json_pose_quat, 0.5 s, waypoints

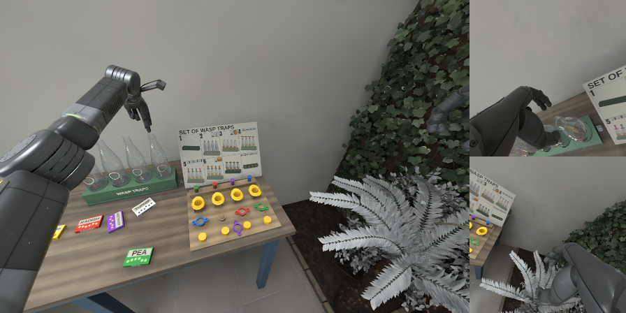R 378 -441 481, 0 0 -100, 100 -8 0, 52, tips 15 13 124, 24 80 125, 7 80 125, -10 40 66, -21 39 59. L 711 361 339, 0 0 -100, -90 -44 0, 50, tips 15 -14 124, 24 -79 126, 6 -79 126, -10 -40 66, -22 -39 60. Base. Head 0 36. Camera 83 -1 644, 80 0 -59, 0 -100 0
{"right": {"position": [0.378, -0.441, 0.481], "rotation": [0.001, -0.736, -0.677, 0.000], "gripper": 0.052, "thumb": [0.015, 0.013, 0.124], "index": [0.024, 0.080, 0.125], "middle": [0.007, 0.080, 0.125], "ring": [-0.010, 0.040, 0.066], "little": [-0.021, 0.039, 0.059]}, "left": {"position": [0.711, 0.361, 0.339], "rotation": [0.003, 0.849, -0.529, 0.000], "gripper": 0.050, "thumb": [0.015, -0.014, 0.124], "index": [0.024, -0.079, 0.126], "middle": [0.006, -0.079, 0.126], "ring": [-0.010, -0.040, 0.066], "little": [-0.022, -0.039, 0.060]}, "base": [0.000, 0.000, 0.000], "head": [0.002, 0.627]}

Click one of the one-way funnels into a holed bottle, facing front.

{"left": {"position": [0.711, 0.361, 0.303], "rotation": [0.004, 0.847, -0.532, -0.001], "ring": [-0.010, -0.040, 0.065], "little": [-0.021, -0.039, 0.060]}, "base": [0.000, -0.001, 0.000], "head": [0.004, 0.629]}
